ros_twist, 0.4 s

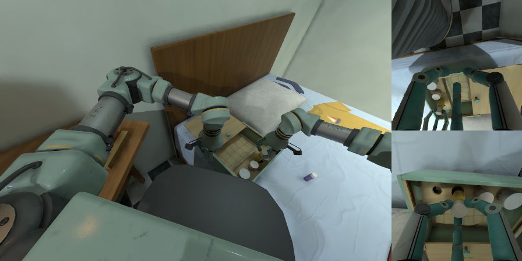R 522 -231 624, 0 6 -100, -48 88 5, 27, tips 0 -16 146, 20 13 146, -19 14 146. L 387 42 719, 0 0 -100, 28 96 0, 30, tips 0 23 147, 20 -12 147, -20 -11 147. Base. Camera 99 20 1209, 62 17 -77, 26 -96 0

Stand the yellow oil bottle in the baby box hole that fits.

right_twist: {linear: {x: -0.001, y: -0.006, z: 0.005}, angular: {x: 0.00, y: 0.00, z: 0.00}}
right_gripper: {position: 0.012}
right_thumb: {thumb_x: 0.000, thumb_y: -0.002, thumb_z: 0.002}
right_index: {index_x: -0.004, index_y: 0.000, index_z: -0.004}
right_middle: {middle_x: 0.000, middle_y: 0.000, middle_z: 0.000}
left_twist: {linear: {x: 0.001, y: 0.000, z: 0.000}, angular: {x: 0.00, y: 0.00, z: 0.00}}
left_gripper: {position: 0.031}
left_thumb: {thumb_x: 0.000, thumb_y: 0.000, thumb_z: 0.000}
left_index: {index_x: 0.000, index_y: 0.000, index_z: 0.000}
left_middle: {middle_x: 0.000, middle_y: 0.000, middle_z: 0.000}
cmd_vel: {linear: {x: 0.000, y: 0.000}, angular: {z: 0.000}}
